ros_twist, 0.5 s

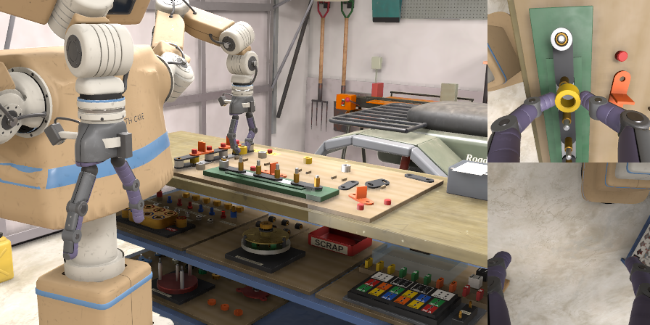R 308 -355 188, 0 0 -100, 0 100 0, 126, tips 0 -74 146, 0 74 147. L 103 543 104, 0 1 -100, 26 96 1, 22, tips 0 19 145, 0 -20 146. Base. Camera 787 -984 469, -39 89 -24, 91 41 1

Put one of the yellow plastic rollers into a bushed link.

right_twist: {linear: {x: 0.000, y: 0.000, z: 0.000}, angular: {x: 0.00, y: 0.00, z: 0.00}}
right_gripper: {position: 0.126}
right_thumb: {thumb_x: 0.000, thumb_y: 0.000, thumb_z: 0.000}
right_index: {index_x: 0.000, index_y: 0.000, index_z: 0.000}
left_twist: {linear: {x: -0.002, y: -0.008, z: -0.006}, angular: {x: 0.00, y: 0.00, z: 0.00}}
left_gripper: {position: 0.007}
left_thumb: {thumb_x: 0.000, thumb_y: 0.000, thumb_z: 0.000}
left_index: {index_x: 0.000, index_y: 0.000, index_z: 0.000}
cmd_vel: {linear: {x: 0.000, y: 0.000}, angular: {z: 0.000}}
